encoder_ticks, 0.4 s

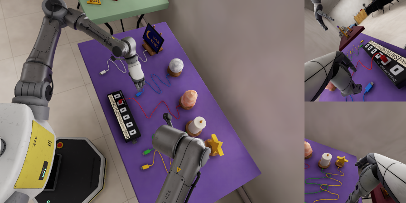R joints 105 37 -67 76 -106 87 -119, 674 25 334, 0 0 -100, 100 0 0, 104, tips 9 -10 133, 25 112 135, 7 113 135, -11 113 131. L joints -3 99 -2 122 124 -44 -50, 484 413 114, 15 -7 -99, -42 90 -13, 26, tips 14 -21 134, 16 -80 136, 7 -47 80, -11 -43 71. Torso joints 596. Camera 459 -104 1030, 11 42 -90, 99 0 12
3244,2472,1281,2918,841,3040,697,104,9,-10,133,25,112,135,7,113,135,-11,113,131,2012,3178,2030,3435,3455,1553,1476,26,14,-21,134,16,-80,136,7,-47,80,-11,-43,71,596

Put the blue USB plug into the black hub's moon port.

3244,2472,1281,2919,841,3040,698,104,9,-10,133,25,112,135,7,113,135,-11,113,131,2172,3109,1814,3449,3191,1551,1790,26,13,-21,134,16,-80,136,6,-47,80,-11,-43,71,596
